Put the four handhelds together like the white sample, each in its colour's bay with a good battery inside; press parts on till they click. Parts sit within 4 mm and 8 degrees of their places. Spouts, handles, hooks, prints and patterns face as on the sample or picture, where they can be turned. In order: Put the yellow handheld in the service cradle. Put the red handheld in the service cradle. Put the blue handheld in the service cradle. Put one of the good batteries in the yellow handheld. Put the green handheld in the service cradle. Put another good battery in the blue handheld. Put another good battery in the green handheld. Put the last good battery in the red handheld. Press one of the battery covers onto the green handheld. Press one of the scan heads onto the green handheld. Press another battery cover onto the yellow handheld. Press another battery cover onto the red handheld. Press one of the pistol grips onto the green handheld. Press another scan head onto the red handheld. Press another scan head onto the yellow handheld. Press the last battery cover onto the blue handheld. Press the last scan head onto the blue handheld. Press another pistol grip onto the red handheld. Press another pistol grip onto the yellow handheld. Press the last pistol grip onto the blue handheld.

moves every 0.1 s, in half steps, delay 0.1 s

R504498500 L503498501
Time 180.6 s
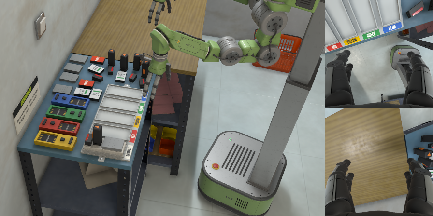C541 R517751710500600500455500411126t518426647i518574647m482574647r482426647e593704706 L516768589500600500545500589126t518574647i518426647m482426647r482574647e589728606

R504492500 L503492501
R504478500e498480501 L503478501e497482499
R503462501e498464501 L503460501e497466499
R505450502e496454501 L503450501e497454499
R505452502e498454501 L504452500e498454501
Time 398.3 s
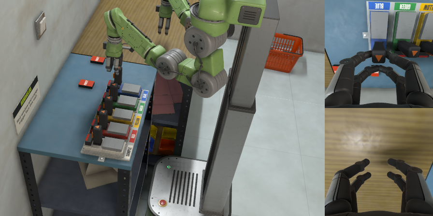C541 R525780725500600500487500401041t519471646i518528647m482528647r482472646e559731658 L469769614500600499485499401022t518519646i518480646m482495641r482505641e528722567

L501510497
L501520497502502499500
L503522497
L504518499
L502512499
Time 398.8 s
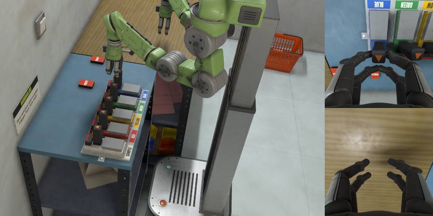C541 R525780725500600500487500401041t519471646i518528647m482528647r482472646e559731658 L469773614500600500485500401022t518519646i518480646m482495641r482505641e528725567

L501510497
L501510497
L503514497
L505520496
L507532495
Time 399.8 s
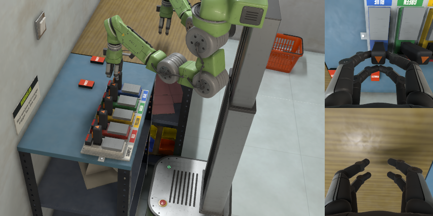C541 R525780725500600500487500401041t519471646i518528647m482528647r482472646e559731658 L468776614500600501484501401022t518518644i518480644m482495641r482505641e528726567

L503518497
L503516497
L503516497
hold
hold
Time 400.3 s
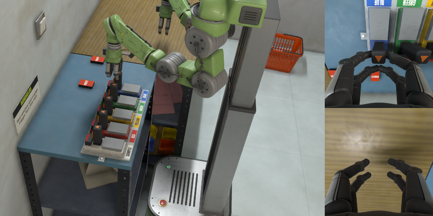C541 R525780725500600500487500401041t519471646i518528647m482528647r482472646e559731658 L468776614500600500484501401022t518518645i518480645m482495641r482505641e528726567

L503502497
L503490497
L504490499
hold
hold
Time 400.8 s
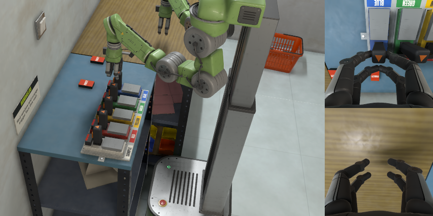C541 R524780725500600500487500401041t519471646i518528647m482528647r482472646e559731658 L468775614501600500484500401022t518519645i518480646m482495641r482505641e528725567

L503494497
hold
hold
hold
L501502497t500486495i500522492m500512495r500489495
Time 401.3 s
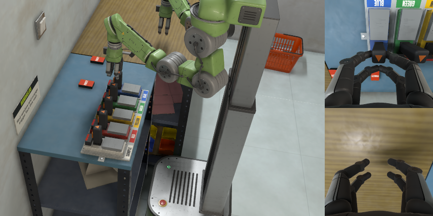C541 R525780725500600500487500401041t519471646i518528647m482528647r482472646e559731658 L469775614500600500485500401022t518519645i518480646m482495641r482505641e528725566

L501506497t500499500i500501500m500501500r500499500
Lt500501500i500499500m500499500r500501500
L503504497t500501500i500499500
Lt500502499i500499499m500499499r500501499
Lt500502500i500498500m500498500r500502500
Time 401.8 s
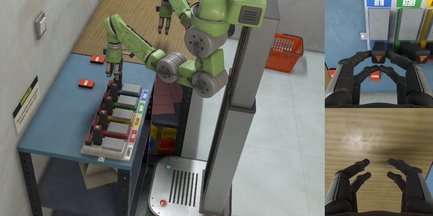C541 R525780725500600500487500401041t519471646i518528647m482528647r482472646e559731658 L469776614500600500485500401028t518521646i518477646m482493641r482507641e528726566

L502494499t500508500i500493500m500486503r500514503
L500482500t500507501i500493500m500484504r500516504
L493456503t500504501i500496501m500485504r500515504
Re500498500 L481432507m500490502r500510502e473472519
L464406517i500501500m500494501r500506501
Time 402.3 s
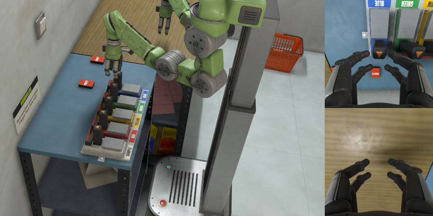C541 R525780725500600500487500401041t519471646i518528647m482528647r482472646e559731658 L467768615500600500485500401041t518528647i518471647m482476646r482525646e526722568

L450394525
L451400524m500498501
L462420518
L478448509
L490472502
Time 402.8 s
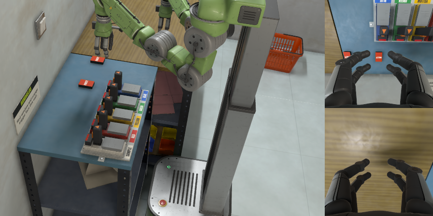C541 R525780725500600500487500401041t519471646i518528647m482528647r482472646e560731658 L456746621500600500484500401040t518528647i518472646m482472647r482527646e515706576

L499490498
hold
hold
hold
hold
hold
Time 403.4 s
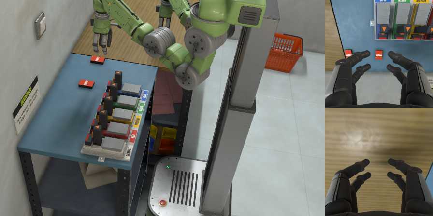C541 R525780725500600500487500401041t519471646i518528647m482528647r482472646e560731658 L455745621500600500484500401040t518528647i518472646m482472647r482527646e514705576

L502500499
hold
hold
hold
hold
